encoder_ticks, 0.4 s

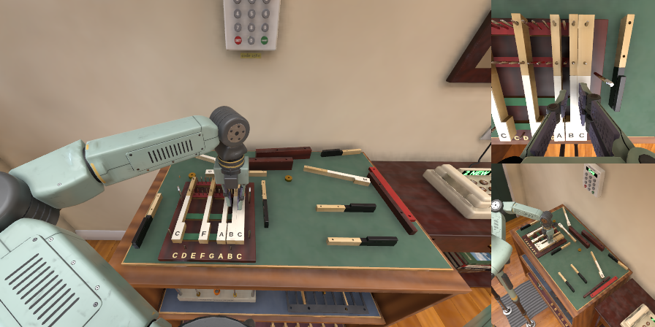R joints -43 107 78 124 69 90 -58, 579 -149 77, 0 -1 -100, -41 -91 1, 19. Torso joints 618. Base. Camera 234 -34 518, 71 -31 -64, -40 -92 0
1563,3261,2934,3454,2838,3072,1384,19,618,0,0,2048

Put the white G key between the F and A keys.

1622,3251,2909,3343,2837,3136,1652,19,618,0,0,2048
